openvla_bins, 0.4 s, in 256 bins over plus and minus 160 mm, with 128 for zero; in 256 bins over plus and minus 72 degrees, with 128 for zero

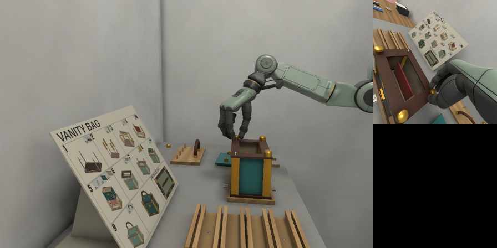R 171 37 988, 1 98 18, -94 7 -34, 15, tips 19 37 149, 31 70 150, 8 72 150, -13 48 80. Base. Camera 373, -1 -98 -18

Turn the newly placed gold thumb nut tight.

128 129 128 128 143 131 0 130 143 122 127 121 126 127 120 125 128 128 124 128 128 128
